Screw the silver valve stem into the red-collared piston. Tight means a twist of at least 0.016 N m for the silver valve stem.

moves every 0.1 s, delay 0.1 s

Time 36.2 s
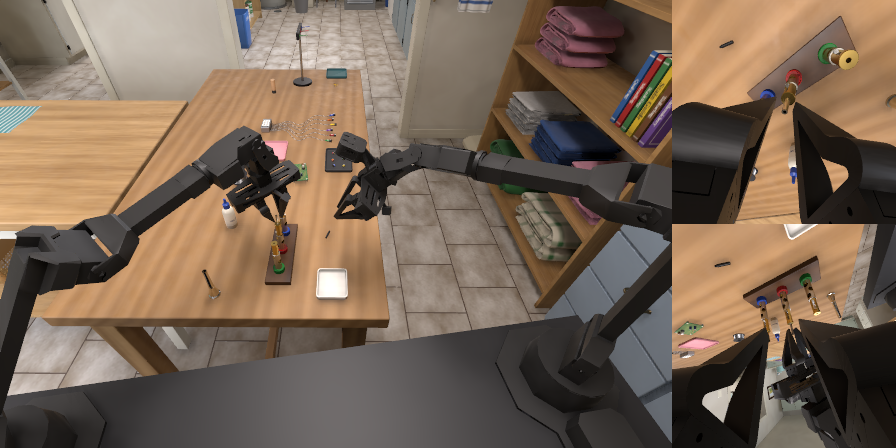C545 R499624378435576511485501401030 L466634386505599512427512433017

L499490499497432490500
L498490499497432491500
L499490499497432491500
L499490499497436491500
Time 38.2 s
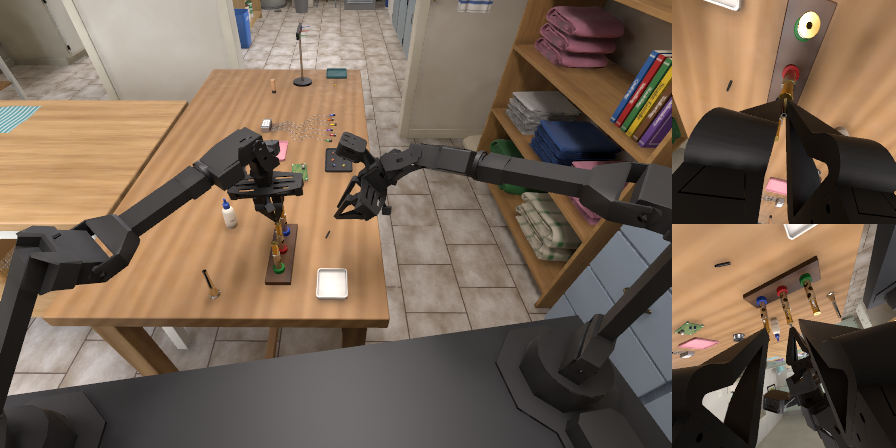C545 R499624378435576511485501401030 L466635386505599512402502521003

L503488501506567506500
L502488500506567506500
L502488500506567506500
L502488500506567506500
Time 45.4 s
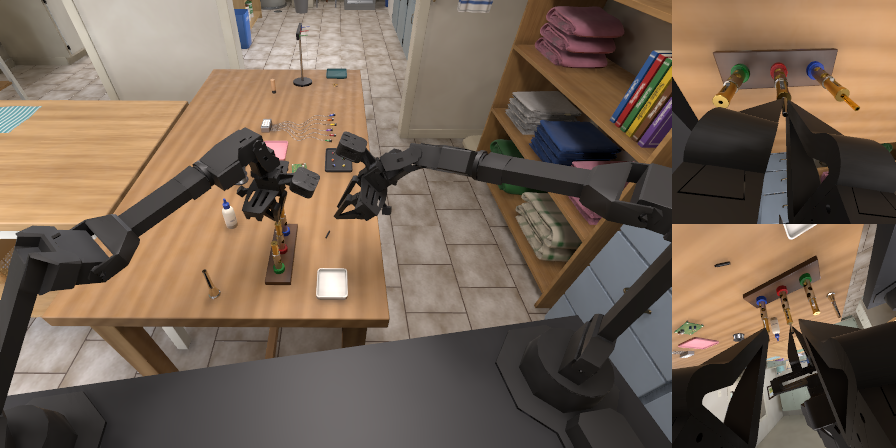C545 R500624378435576511485501401030 L467635385506599510547488587004

L499488500507567506500
L499488501506567506500
L499488501506567506500
L499488501506567506500
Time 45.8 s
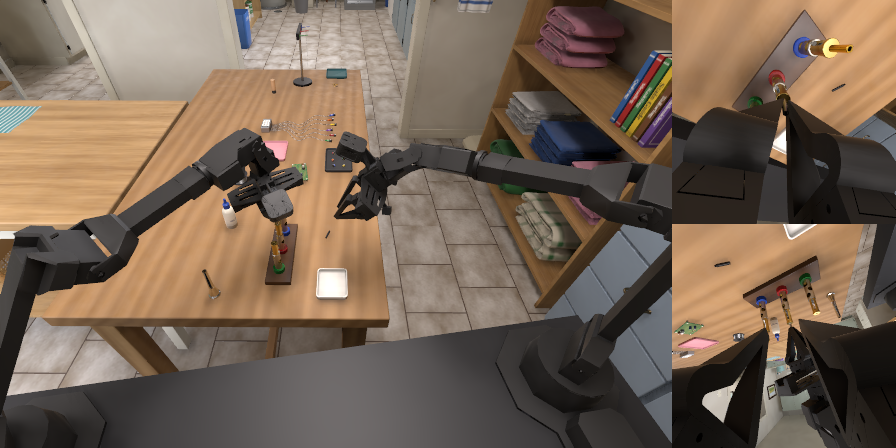C545 R500624378435576511485501401030 L466635385505599510594491534004

L499488502506564505500
L500488502505545503500
L500488501
L500488501503507499500
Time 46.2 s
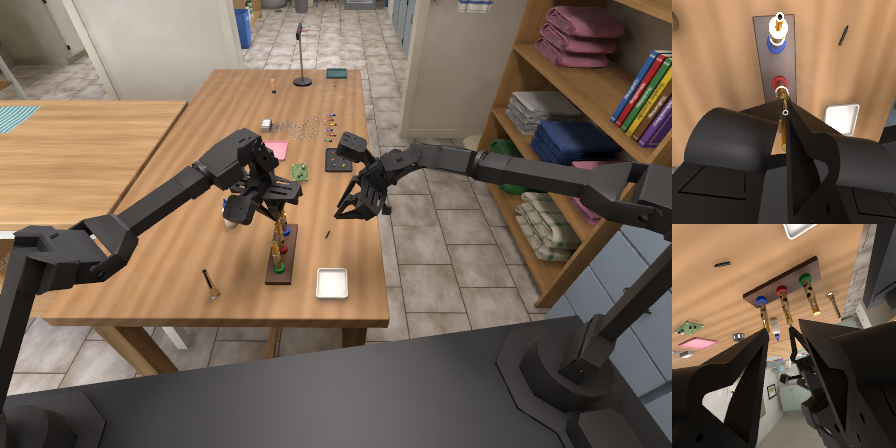C545 R500624378435576511485501401030 L466635385505599510591500458004

hold
hold
L501488501501479496514
L501488501500457493500
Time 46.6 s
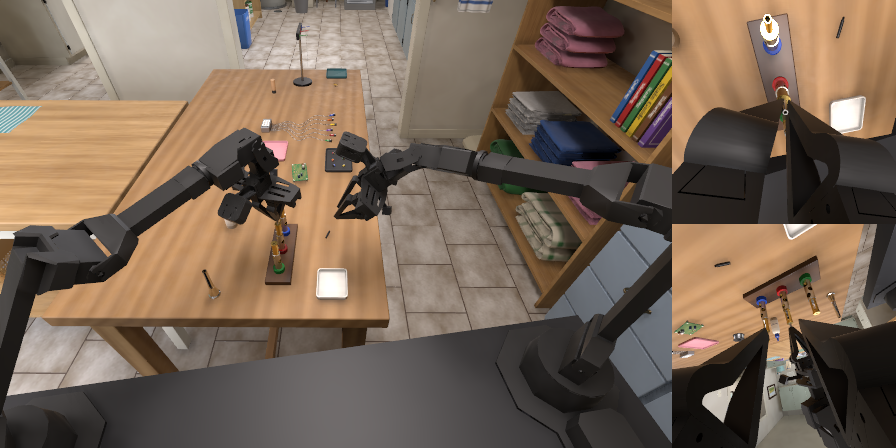C545 R499624378435576511485501401030 L466635385505599510590500456003

L502487501498441491500
L502487501498438490500
L503487501498437490500
L502487502499437490500
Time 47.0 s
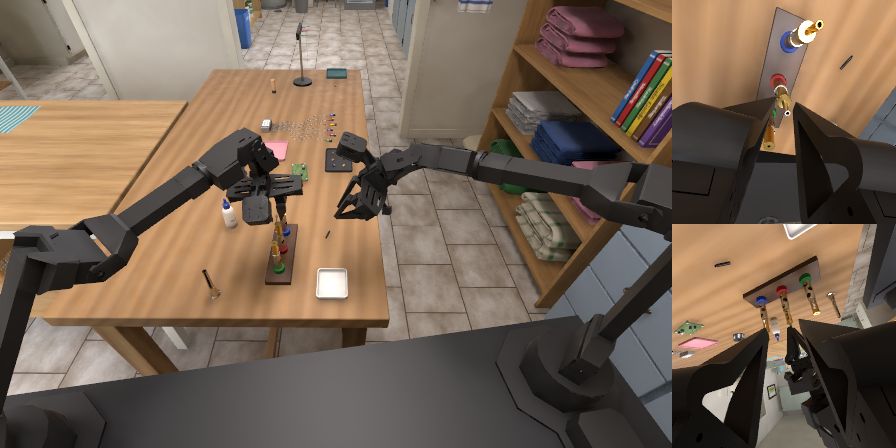C545 R500624378435576511485501401030 L466635385505599510597493522018

L502487503499437490500
L502487503499437490500
L502487502498437490500
L501487502498437490500
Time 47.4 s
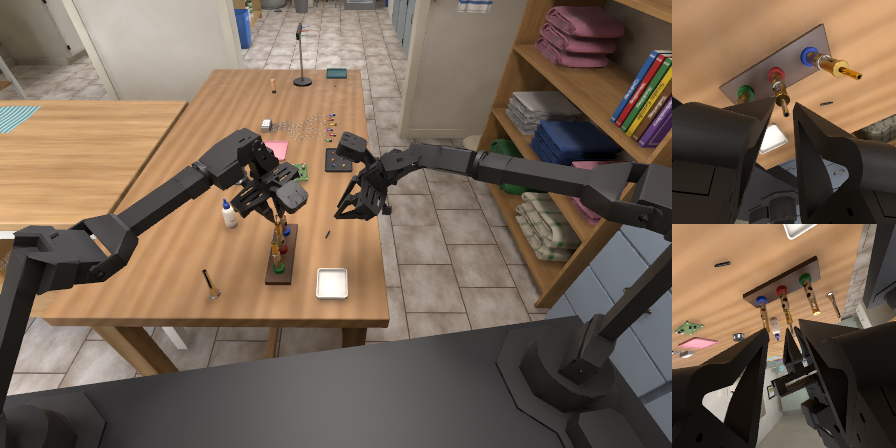C545 R500624378435576511485501401030 L466635385506599510561488578018

L501487503499437490500
L501487503499436490500
L500487503499436491500
L500487502498437491500
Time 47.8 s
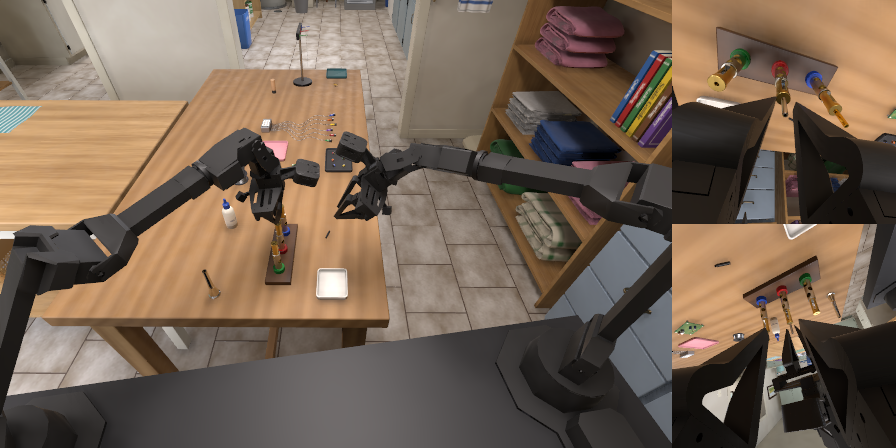C545 R500624378435576511485501401030 L467635386507599512479490597018

L501488502498437491500
L501488502498437491500
L500490502498437491500
L500491502498437491500
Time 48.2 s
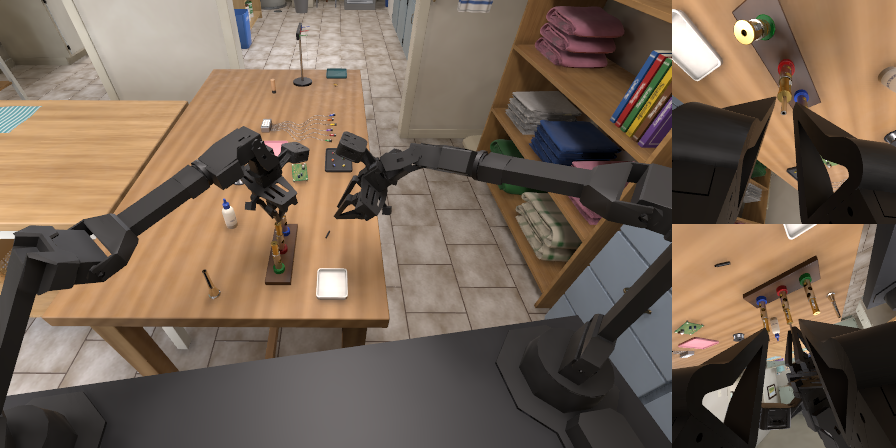C545 R500624378435576511485501401030 L466634386506599512422497563018

L499491502498437491500
L499491502498437491500
L499491501498437491500
L499491501498437491500
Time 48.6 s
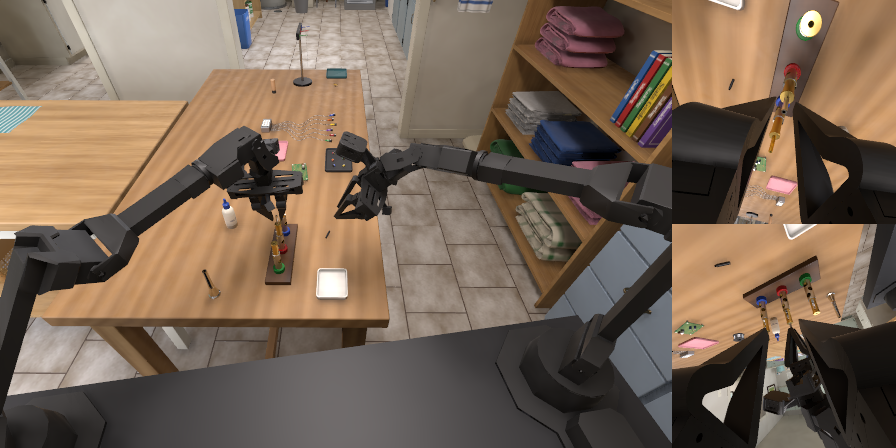C545 R500624378435576511485501401030 L466634386505599512402508482018

L498491500498437491500
L498491500498437491500
L498491499497437491500
L499490499498440492500
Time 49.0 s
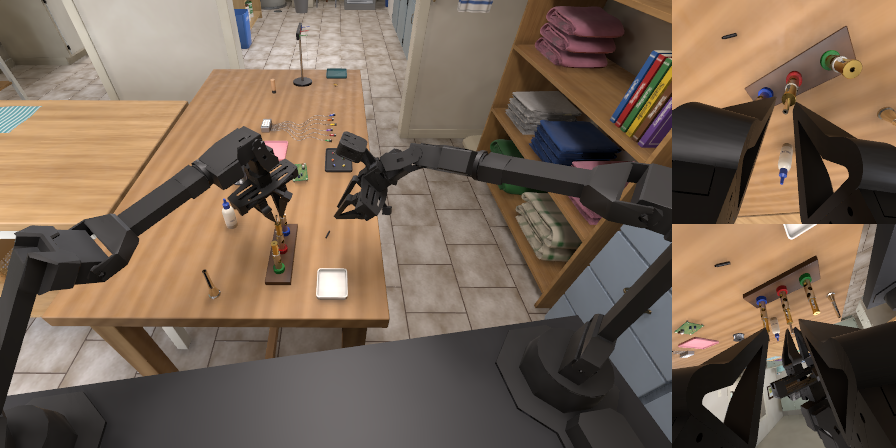C545 R500624378435576511485501401030 L466635386505599512436513425018

L499490499499458494500
L499490500500482497482
L500490501502515500500
L500489501504540504500
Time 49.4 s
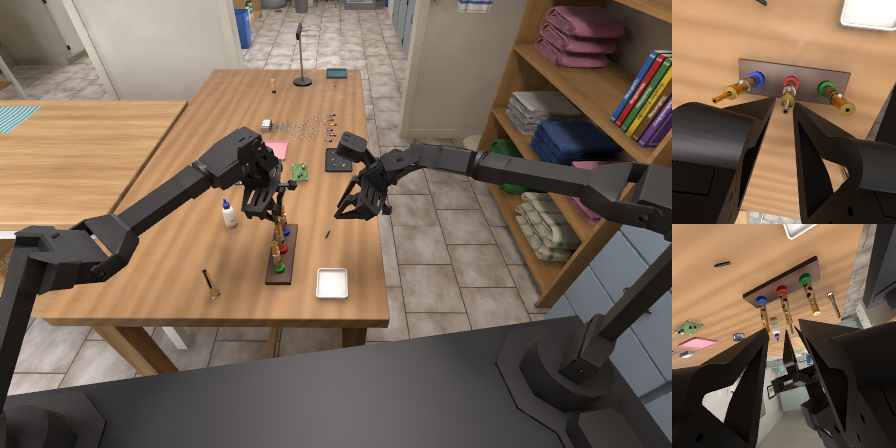C545 R500624378435576511485501401030 L465635386504599512485512402009

L501489504506556505500
L501489504506562506500
L501489504506563506500
L502489503506563506500
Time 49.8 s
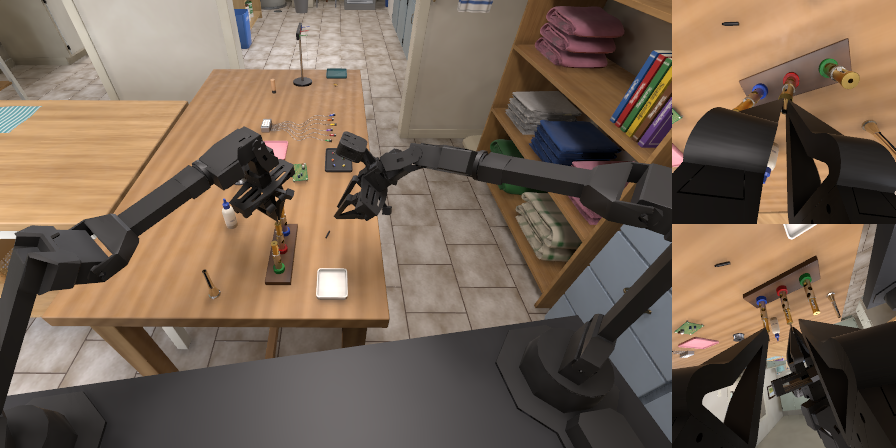C545 R500624378435576511485501401030 L465635386504599511434511426004

L502489503506563506500
L502489502506563505500
L503489502506563505500
L503489501506563505500
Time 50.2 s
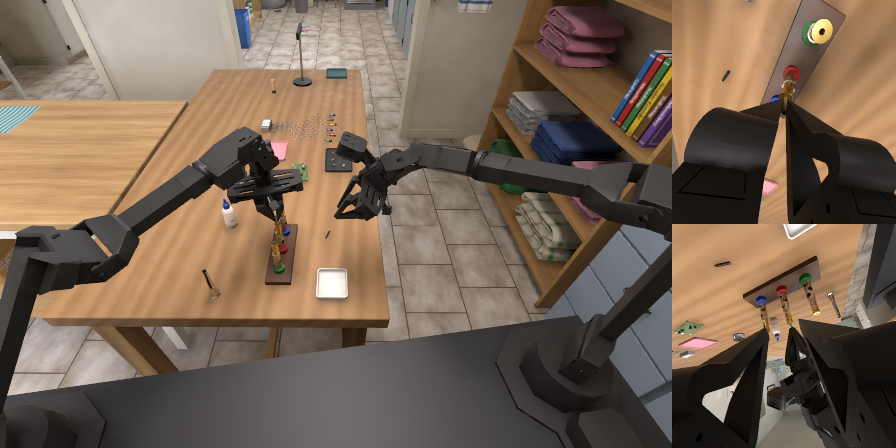C545 R499624378435576511485501401030 L466635386505599512400504503003

L502489501506563506500
L502489501506563506500
L501489500506563506500
L501489500506563506500
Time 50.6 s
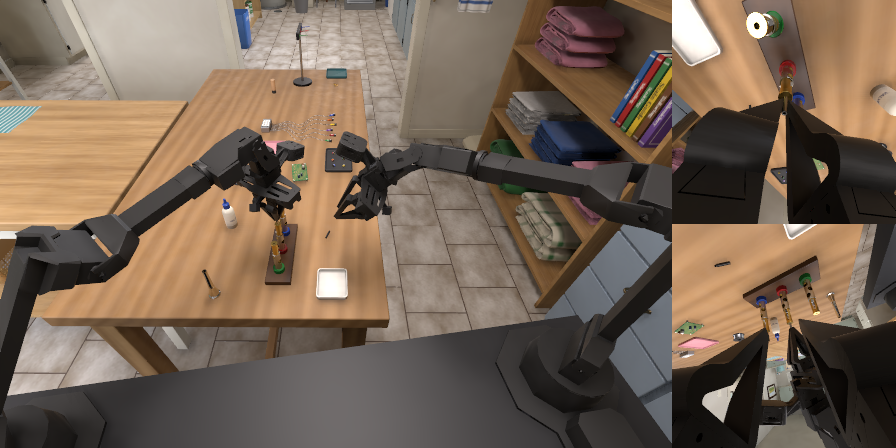C545 R500624378435575511485501401030 L467635386506599512430495572003

L501489500506563506500
L500489500506563506500
L500489500506563506500
L499489500506564506500
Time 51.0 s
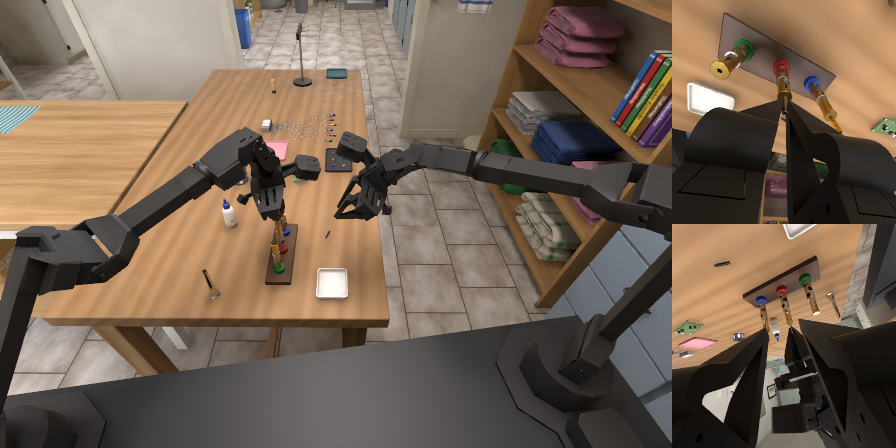C545 R500624378435575511485501401030 L467635385506599511500489599004

L499489500506564506500
L499489500506564505500
L499489501506563505500
L499489501506563505500
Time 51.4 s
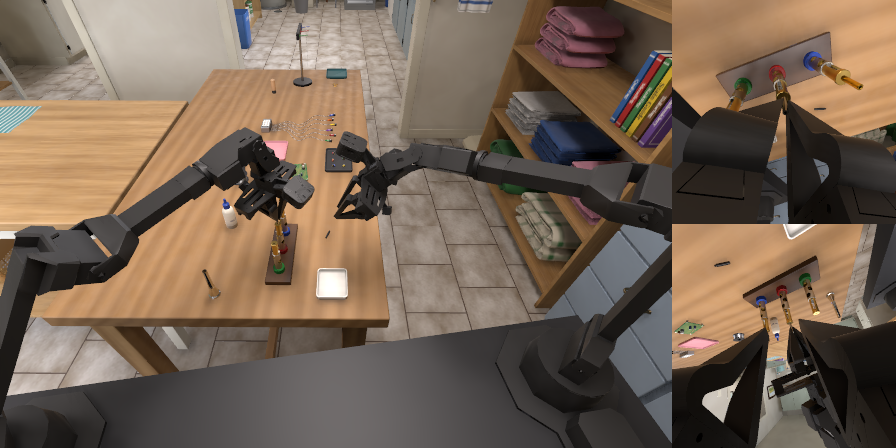C545 R500624378435575511485501401030 L467635385506599510570489570004

L499489501506563506500
L499489501506563506500
L499489501506563506500
L499489501505559505500
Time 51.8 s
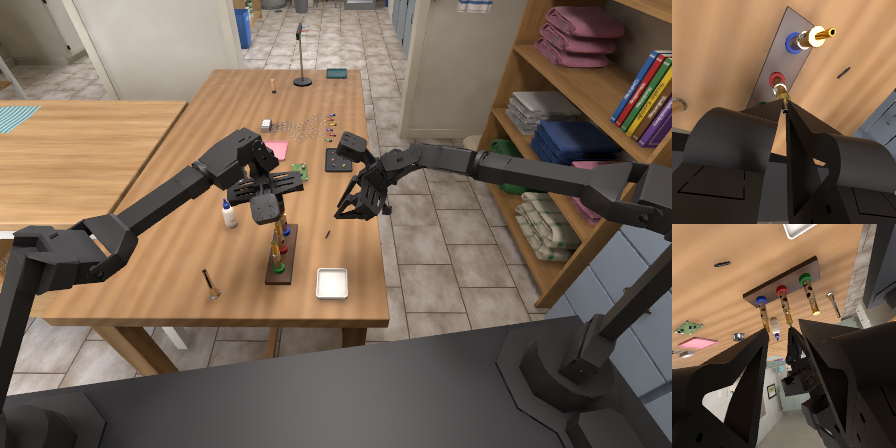C545 R500624378435575511485501401030 L466635385505599510600495501004

L500488501504542503500
hold
hold
hold
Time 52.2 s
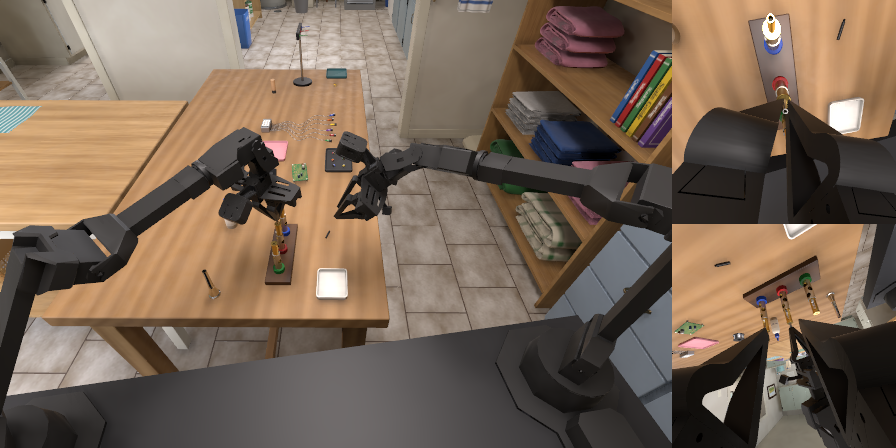C545 R500624378435575511485501401030 L466635385505599510590500457003

L501488501501478495514
L501488501499456493500
L502488501498438491500
L502488501498434490500
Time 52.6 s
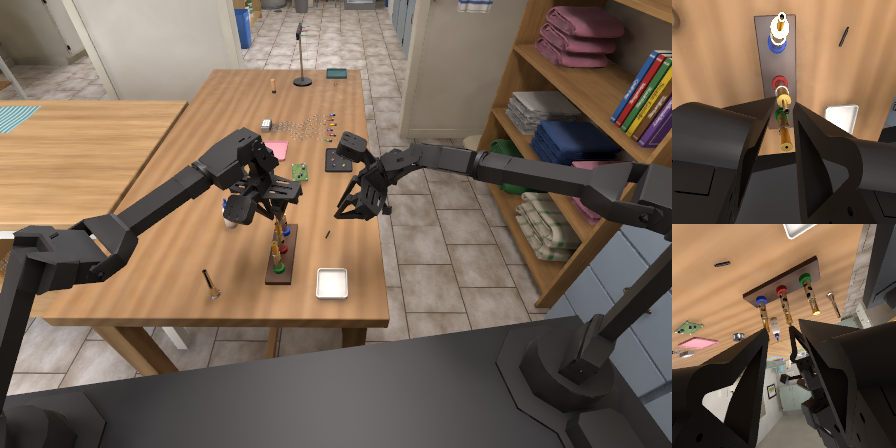C545 R500624378435575511485501401030 L466635385505599510597498477018

L503489502498433490500
L503489502498434490500
L503489502499434490500
L503489503499437490500
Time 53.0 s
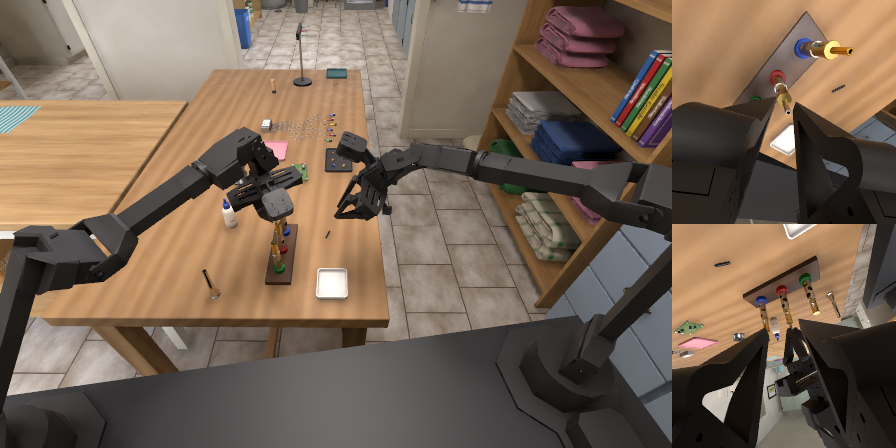C545 R500624378435575511485501401030 L466635385505599510584490554018

L502489503500456492500
L501489501501481496482
L501489500503515500500
L500489500505542503500
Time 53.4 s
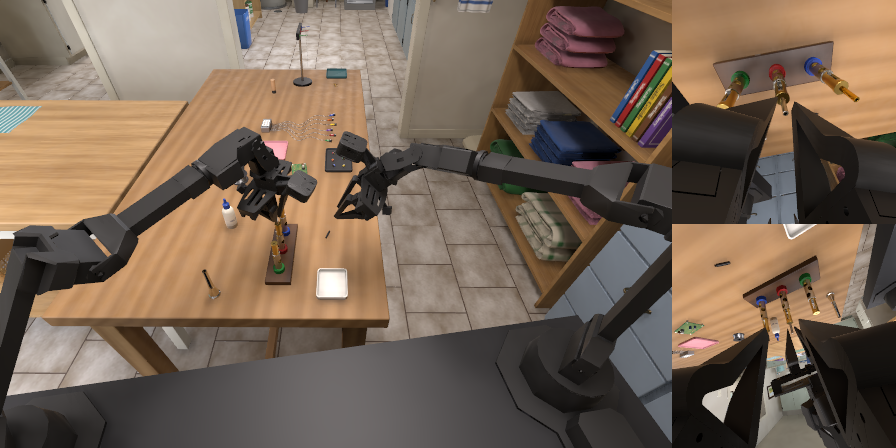C545 R500624378435575511485501401030 L466635385506599511541488590004

L500489500506560505500
L500489500506566506500
L500489500506567506500
L500489500506567506500
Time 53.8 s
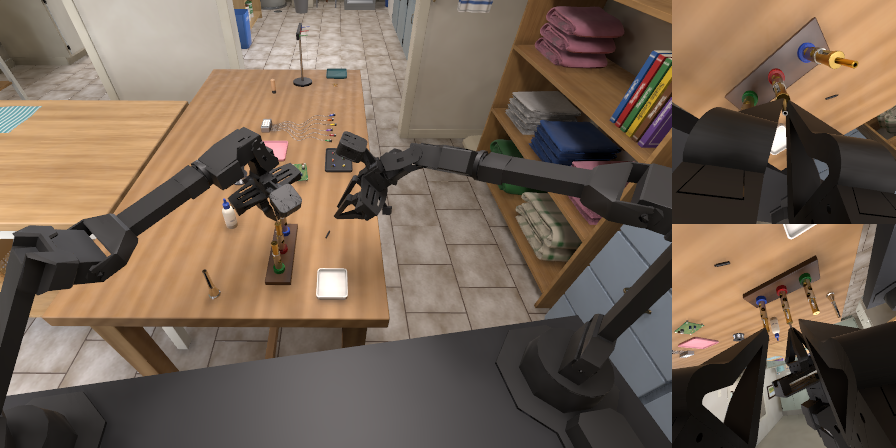C545 R500624378435575511485501401030 L466635385506599510590490543004

L499489500506567506500
L499489500506563506500
L499489500505544504500
L500489500503518501514
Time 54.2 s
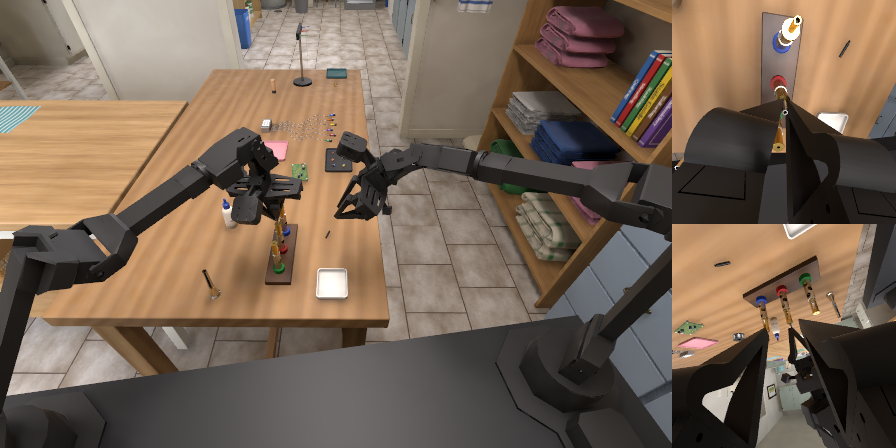C545 R500624378435575511485501401030 L466635385505599510594498466003

L501489499501484497500
L501489499499458493500
L502489499498441491500
L503488500498435490500
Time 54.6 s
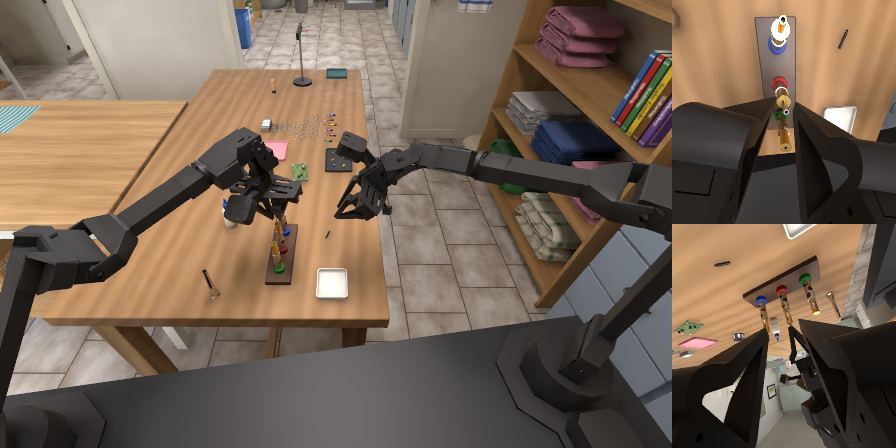C545 R500624378435575511485501401030 L466635385505599510599496487017

L503487500498434490500
L504487501498434490500
L504487501498434489500
L504487502499437490500
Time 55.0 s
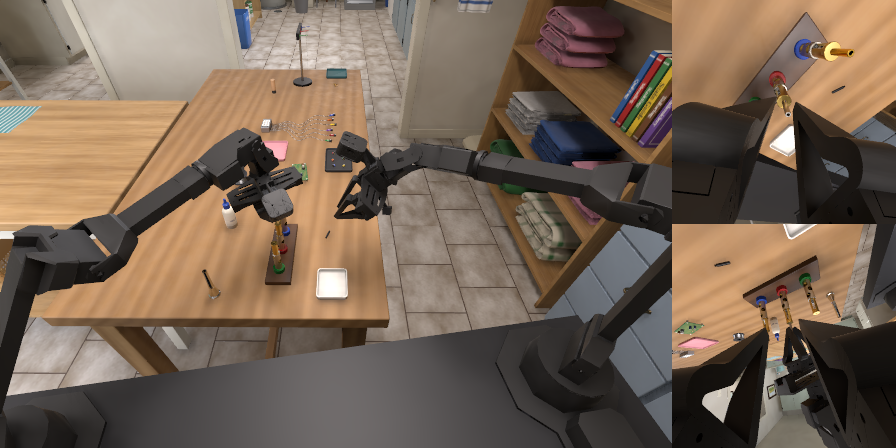C545 R500624378435575511485501401030 L466635385505599510584490554017

L504488502500456492500
L503488501501481495482
L503488501503516500500
L502488500505543503500
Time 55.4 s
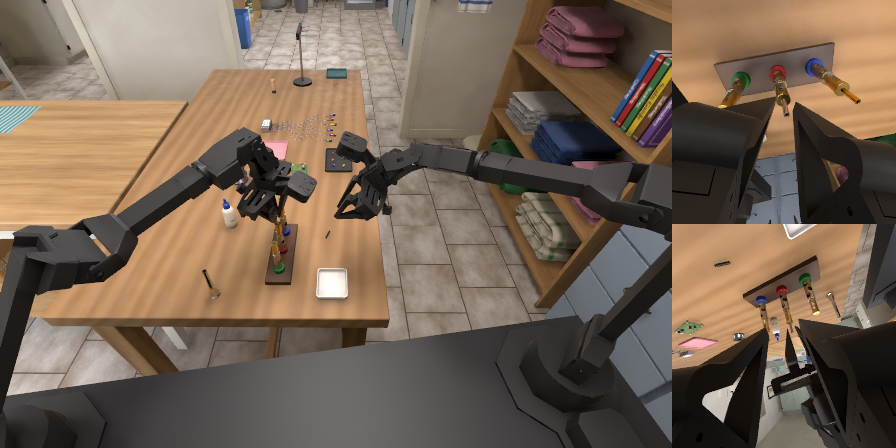C545 R500624378435575511485501401030 L466635385506599511540488591009

L501488500506560505500
L501488500506566506500
L500488500506567506500
L500488500506567506500
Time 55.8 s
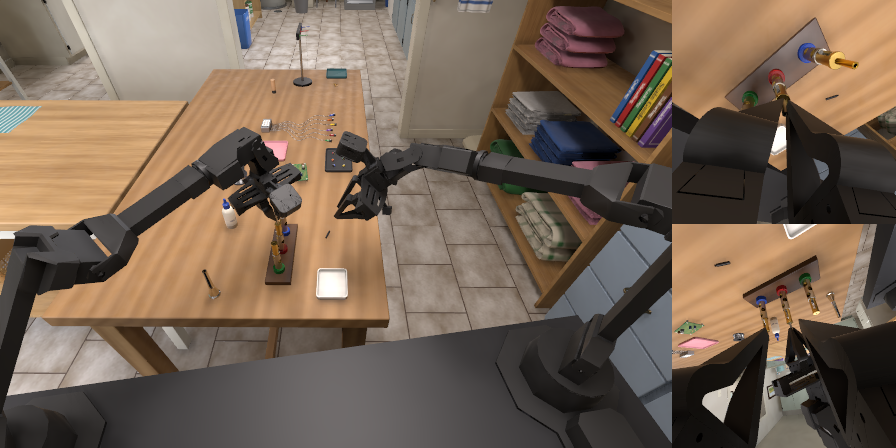C545 R500624378435575511485501401030 L466635385506599510585490552004

L500488500506566506500
L500488500506563506500
L500488500505544504500
L500488500503523501500
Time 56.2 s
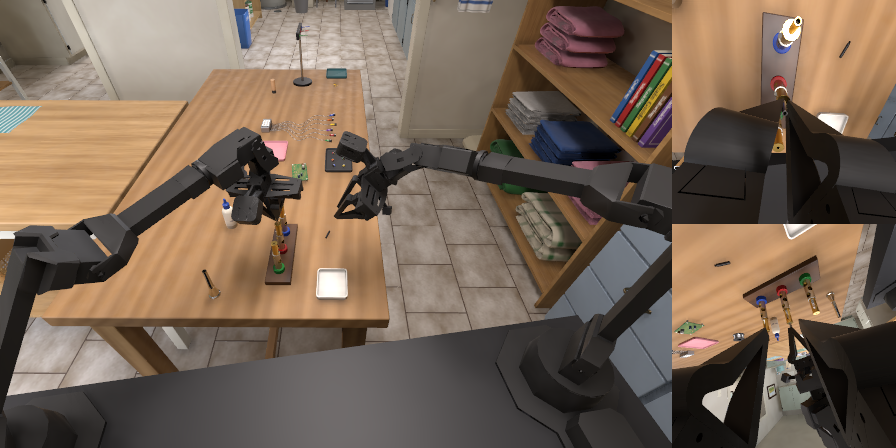C545 R500624378435575511485501401030 L466635385505599510594499467003

hold
hold
L501488500500478496514
L501488499499455493500
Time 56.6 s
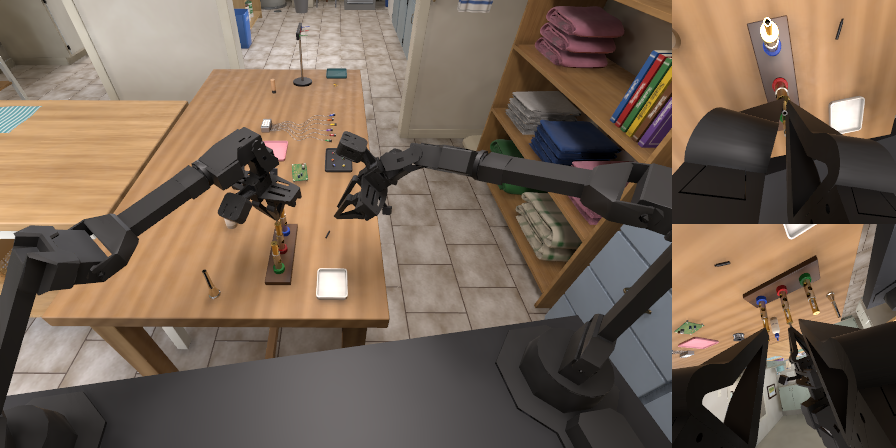C545 R500624378435575511485501401030 L466635385505599510590500456003

L502488500498438490500
L503489500498434490500
L503489501498434490500
L503489501498434490500
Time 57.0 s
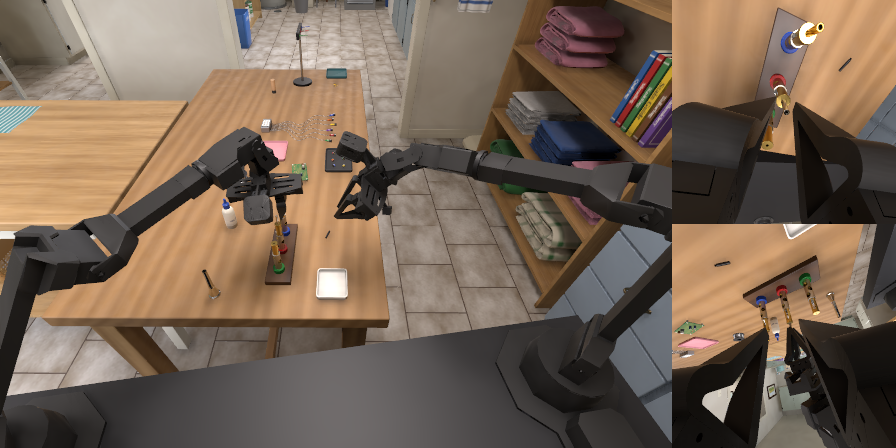C545 R500624378435575511485501401030 L466635385505599510598493516017

L503489502498434490500
L503488502499437490500
L503489502500456492500
L503489502501481495482
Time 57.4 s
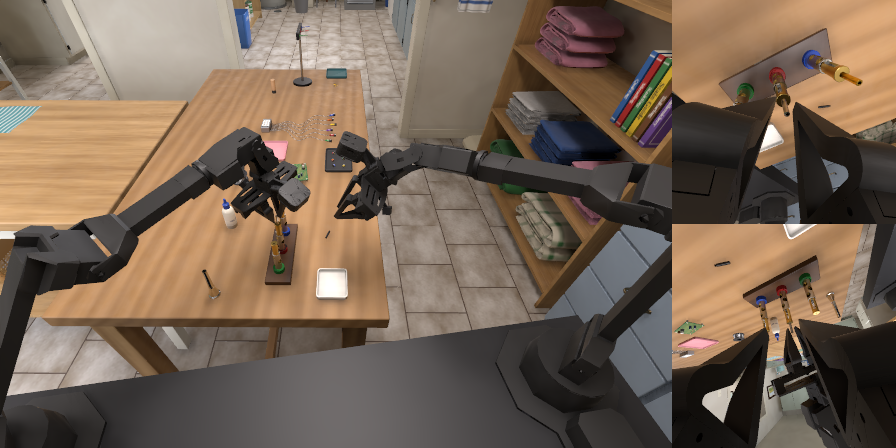C545 R500624378435575511485501401030 L466635385506599511549488587017

L502489500503516500500
L501489499504542503500
L501489500506560505500
L500489500506565506500
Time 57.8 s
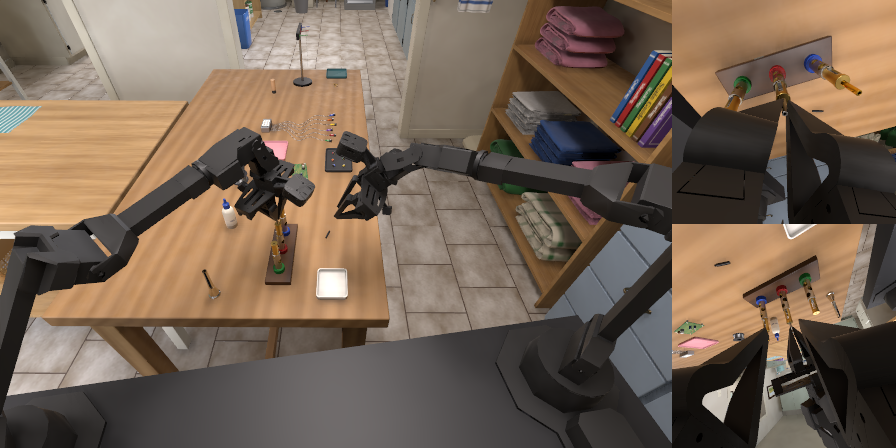C545 R500624378435575511485501401030 L466635385506599510558488581004

L500489500506567506500
L500489500506567506500
L500488500506567506500
L500488500506563506500
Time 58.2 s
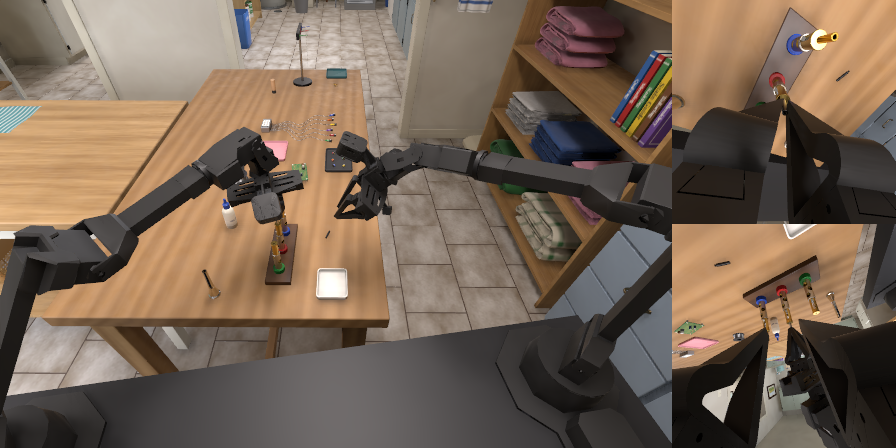C545 R500624378435575511485501401030 L466635385505599510599493514004

L500488500505544504500
L500488500503523501500
hold
hold
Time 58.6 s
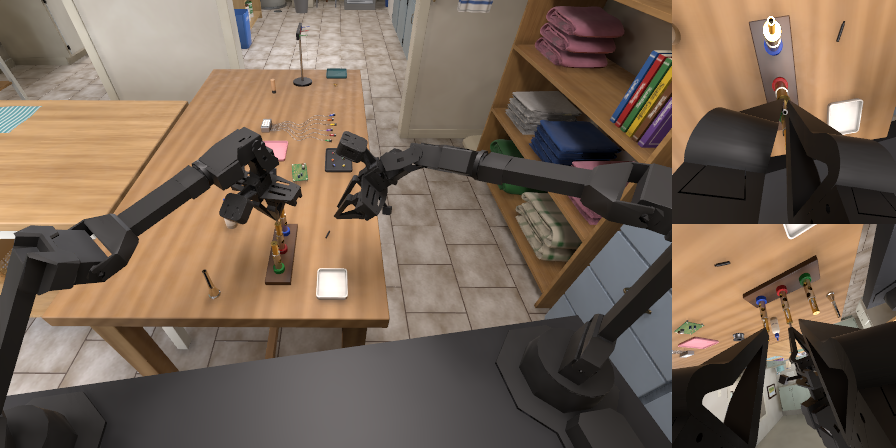C545 R500624378435575511485501401030 L466635385505599510590500457003

hold
hold
hold
L500489500502501498520
hold
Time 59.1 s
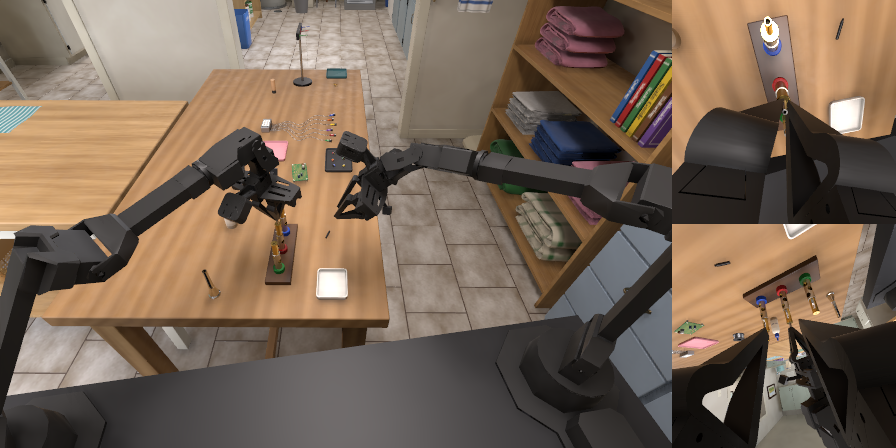C545 R500624378435575511485501401030 L466635385505599510590500456005

hold
L501487500502500498500
L501485500
L501482500503500497500
L502476499505500496508
L502468498508500494500
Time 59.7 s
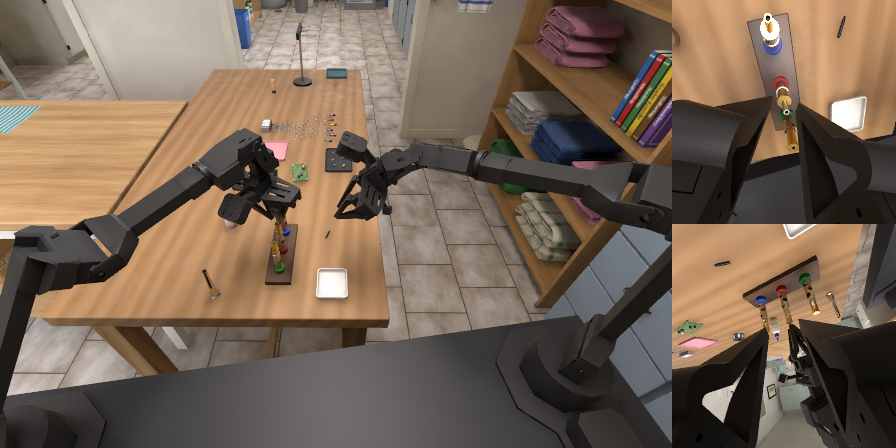C545 R500624378435575511485501401030 L466635385504599510590500456023

L502461495510496491509
L501455492510490488500
L498458490506479484504
L495464488501466479500
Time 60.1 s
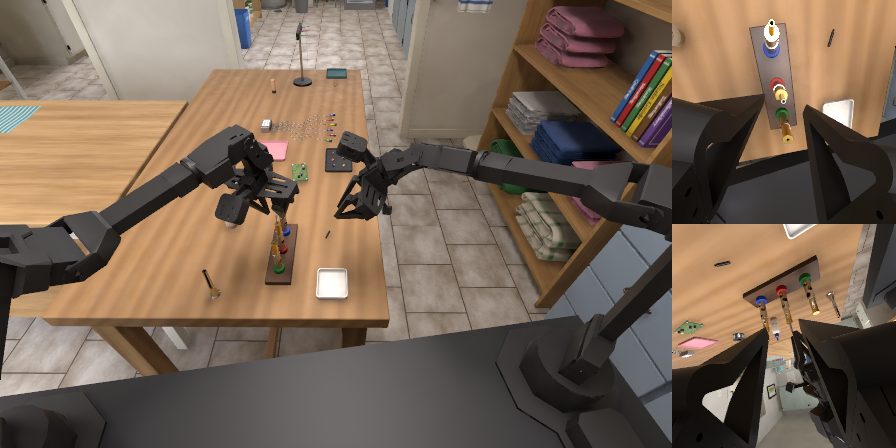C545 R500624378435575511485501401030 L466630384510598517593497462041

L492469487497455475504
L488472488495448472500
L486474488494445470504
L486476488493443470500
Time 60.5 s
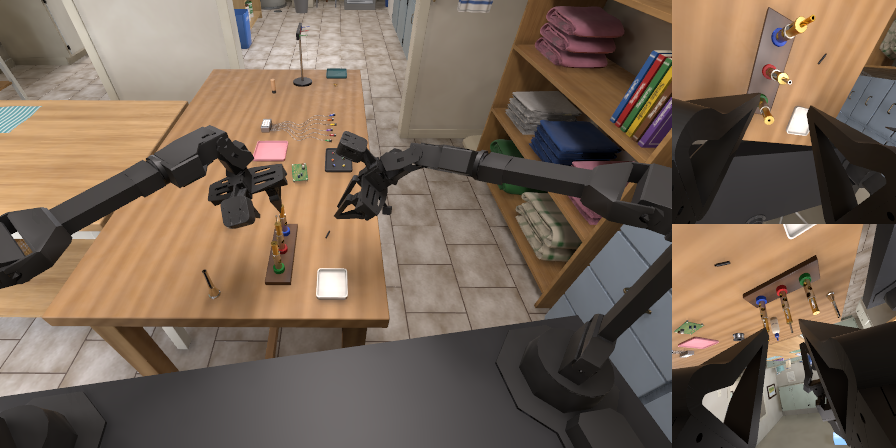C545 R500624378435575511485502401030 L463625379526594521592469523049

L486477487493443469505
L486477487492443470500
L486478487493445470504
L487478488494447472500
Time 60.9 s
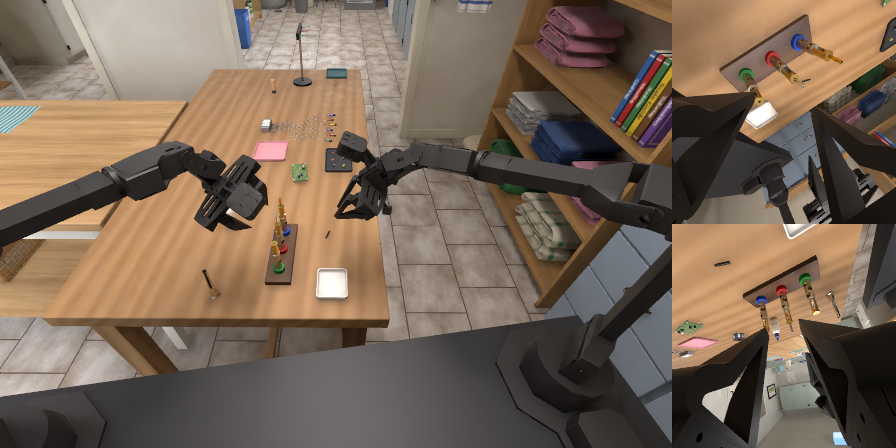C545 R500624378435575511485502401030 L459623375537587532543453577058

L489480489496456476500
L493482490498468482500
L496484493500481488500
hold
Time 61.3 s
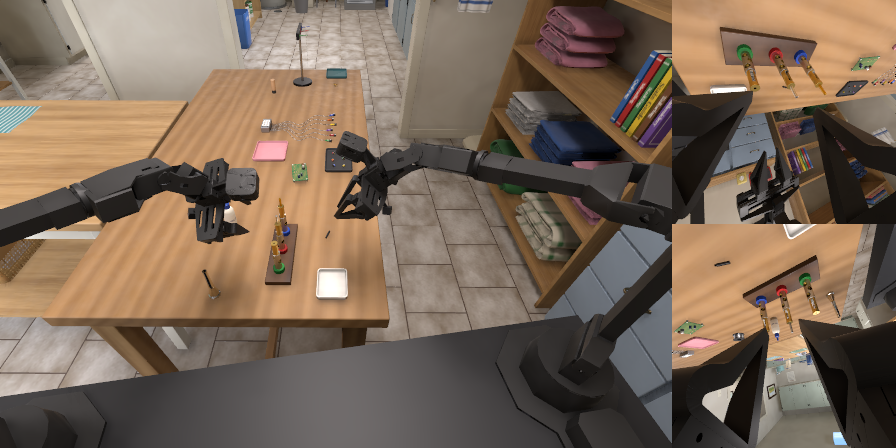C545 R500624378435575511485502401030 L456621372538582543495455589058

L499486498
L500486499503499497500
hold
hold
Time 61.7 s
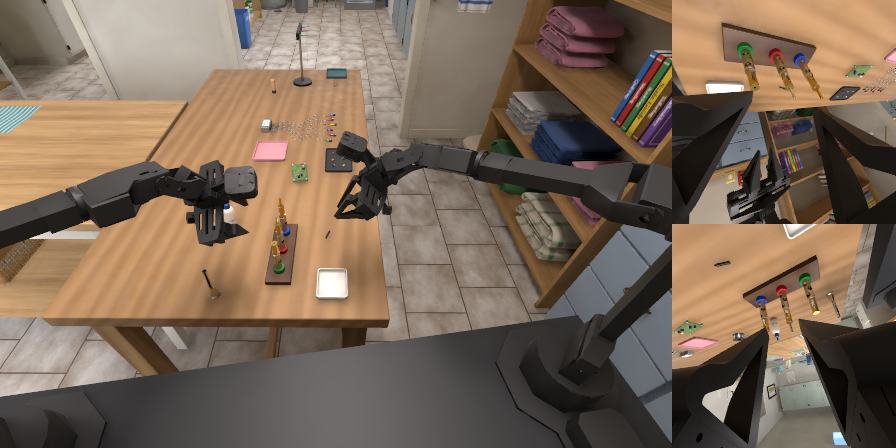C545 R500624378435575511485502401030 L455621372537582544492456589058

hold
hold
hold
hold
